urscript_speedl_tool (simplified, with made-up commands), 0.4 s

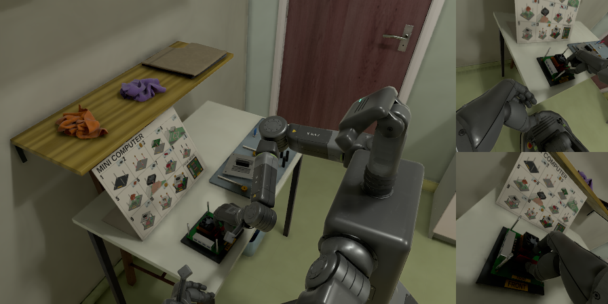R -23 936 729, -16 98 13, -70 -20 69, 0, tips 14 37 124, 16 59 126, 6 42 69, -10 40 61, -22 39 55. L -59 896 488, 69 62 37, 68 -37 -63, 20, tips 15 -29 124, 21 -64 125, 4 -64 125, -12 -65 122, -27 -67 109. Base. Camera 990, 0 64 77, 100 0 0

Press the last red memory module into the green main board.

right: speedl(in_tool([0.000, 0.010, -0.043, 0.00, 0.00, 0.00]), a=5)
right: rq_move(255)
right: set_thumb([0.000, 0.000, 0.000])
right: set_index([0.000, 0.000, 0.000])
right: set_middle([0.000, -0.003, 0.007])
right: set_ring([0.000, -0.002, 0.008])
right: set_little([-0.001, -0.001, 0.004])
left: speedl(in_tool([0.000, 0.000, 0.000, 0.00, 0.00, 0.00]), a=5)
left: rq_move(203)
left: set_thumb([0.000, 0.000, 0.000])
left: set_index([0.000, 0.000, 0.000])
left: set_middle([0.000, 0.000, 0.000])
left: set_ring([0.000, 0.000, 0.000])
left: set_little([0.000, 0.000, 0.000])
set_base([0.000, 0.000, 0.000])
